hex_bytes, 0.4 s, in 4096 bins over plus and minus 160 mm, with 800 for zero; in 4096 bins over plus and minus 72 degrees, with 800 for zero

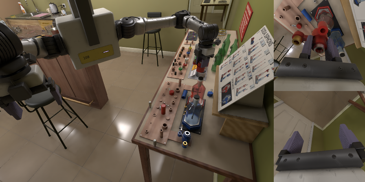R -301 266 287, 0 100 0, 90 0 44, 94. L 322 458 739, 0 100 0, 33 0 -94, 34. Base. Camera 751, -7 65 76, 99 10 0

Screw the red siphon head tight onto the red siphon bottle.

8008008008008008000007ED839804800803497AF1800800800
